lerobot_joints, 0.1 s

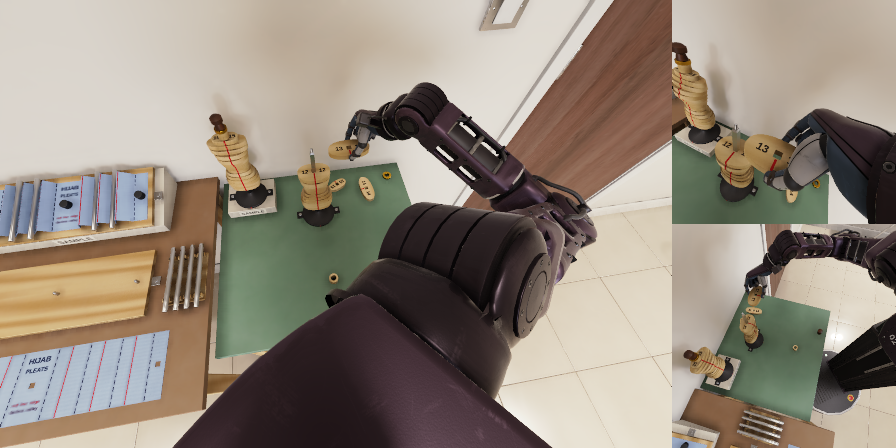R joints -35 49 45 128 52 -68 54, 357 -407 293, 27 32 -91, 77 -63 0, 27, tips 13 12 104, 12 66 106, 5 37 53, -8 34 48, -18 34 43. Torso joints 766. Base. Head -49 61. Camera 92 -53 729, 32 -37 -87, -76 -65 0
{"j1.pos": -35.2, "j2.pos": 48.9, "j3.pos": 44.6, "j4.pos": 127.6, "j5.pos": 52.0, "j6.pos": -68.3, "j7.pos": 53.6, "grip.pos": 34, "thumb_x.pos": 12.7, "thumb_y.pos": 11.8, "thumb_z.pos": 104.4, "index_x.pos": 12.2, "index_y.pos": 66.0, "index_z.pos": 105.6, "middle_x.pos": 5.3, "middle_y.pos": 37.4, "middle_z.pos": 53.4, "ring_x.pos": -8.1, "ring_y.pos": 34.3, "ring_z.pos": 47.9, "little_x.pos": -18.1, "little_y.pos": 34.5, "little_z.pos": 43.4, "t1.pos": 765.8, "forward.pos": 0.0, "left.pos": 0.0, "turn_left.pos": 0.0, "pan.pos": -49.2, "tilt.pos": 60.6}

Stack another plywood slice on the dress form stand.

{"j1.pos": -30.1, "j2.pos": 60.4, "j3.pos": 36.1, "j4.pos": 127.2, "j5.pos": 51.0, "j6.pos": -67.7, "j7.pos": 65.3, "grip.pos": 15, "thumb_x.pos": 13.3, "thumb_y.pos": 27.8, "thumb_z.pos": 101.8, "index_x.pos": 14.0, "index_y.pos": 49.1, "index_z.pos": 102.7, "middle_x.pos": 5.3, "middle_y.pos": 37.4, "middle_z.pos": 52.4, "ring_x.pos": -8.1, "ring_y.pos": 34.4, "ring_z.pos": 47.6, "little_x.pos": -18.1, "little_y.pos": 35.5, "little_z.pos": 42.4, "t1.pos": 766.3, "forward.pos": -0.2, "left.pos": -0.1, "turn_left.pos": 0.0, "pan.pos": -49.1, "tilt.pos": 60.6}
